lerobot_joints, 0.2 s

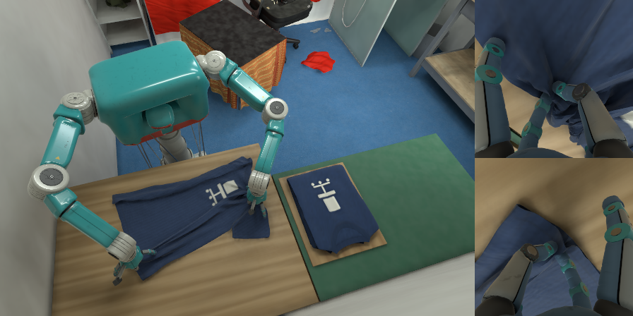R joints 92 45 -114 69 -74 60 31, 571 -309 41, 4 -13 -99, -99 -11 -2, 0, tips 0 -3 123, 75 0 122, 0 10 123, -76 0 121. L joints 69 42 -73 74 -100 78 -43, 542 229 16, 1 0 -100, 3 -100 0, 0, tips 0 7 123, 75 0 122, 0 -7 125, -77 0 121. Torso joints 414. Base. Camera 890 -30 1132, -45 22 -86, 43 90 0
{"right_j1.pos": 92.2, "right_j2.pos": 45.4, "right_j3.pos": -113.8, "right_j4.pos": 69.3, "right_j5.pos": -73.8, "right_j6.pos": 60.2, "right_j7.pos": 30.6, "right_grip.pos": 0, "right_thumb_x.pos": 0.0, "right_thumb_y.pos": -3.1, "right_thumb_z.pos": 123.1, "right_index_x.pos": 74.9, "right_index_y.pos": 0.0, "right_index_z.pos": 122.2, "right_middle_x.pos": 0.0, "right_middle_y.pos": 10.3, "right_middle_z.pos": 123.4, "right_ring_x.pos": -75.8, "right_ring_y.pos": 0.0, "right_ring_z.pos": 121.5, "left_j1.pos": 68.9, "left_j2.pos": 42.1, "left_j3.pos": -72.6, "left_j4.pos": 74.4, "left_j5.pos": -100.2, "left_j6.pos": 78.4, "left_j7.pos": -42.8, "left_grip.pos": 0, "left_thumb_x.pos": 0.0, "left_thumb_y.pos": 6.6, "left_thumb_z.pos": 123.5, "left_index_x.pos": 75.0, "left_index_y.pos": 0.0, "left_index_z.pos": 122.0, "left_middle_x.pos": 0.0, "left_middle_y.pos": -6.5, "left_middle_z.pos": 125.1, "left_ring_x.pos": -77.3, "left_ring_y.pos": 0.0, "left_ring_z.pos": 121.1, "t1.pos": 413.8, "forward.pos": 0.0, "left.pos": 0.0, "turn_left.pos": 0.0}

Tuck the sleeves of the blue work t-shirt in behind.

{"right_j1.pos": 92.6, "right_j2.pos": 45.5, "right_j3.pos": -113.7, "right_j4.pos": 69.5, "right_j5.pos": -73.6, "right_j6.pos": 60.5, "right_j7.pos": 30.8, "right_grip.pos": 0, "right_thumb_x.pos": 0.0, "right_thumb_y.pos": 27.6, "right_thumb_z.pos": 93.9, "right_index_x.pos": 74.8, "right_index_y.pos": 0.0, "right_index_z.pos": 122.3, "right_middle_x.pos": 0.0, "right_middle_y.pos": -31.8, "right_middle_z.pos": 79.3, "right_ring_x.pos": -75.5, "right_ring_y.pos": 0.0, "right_ring_z.pos": 121.6, "left_j1.pos": 69.2, "left_j2.pos": 42.5, "left_j3.pos": -72.4, "left_j4.pos": 74.5, "left_j5.pos": -99.9, "left_j6.pos": 78.7, "left_j7.pos": -43.1, "left_grip.pos": 0, "left_thumb_x.pos": 0.0, "left_thumb_y.pos": -25.8, "left_thumb_z.pos": 94.9, "left_index_x.pos": 76.0, "left_index_y.pos": 0.0, "left_index_z.pos": 121.8, "left_middle_x.pos": 0.0, "left_middle_y.pos": 36.0, "left_middle_z.pos": 75.2, "left_ring_x.pos": -75.6, "left_ring_y.pos": 0.0, "left_ring_z.pos": 121.9, "t1.pos": 413.7, "forward.pos": 0.0, "left.pos": 0.0, "turn_left.pos": 0.0}
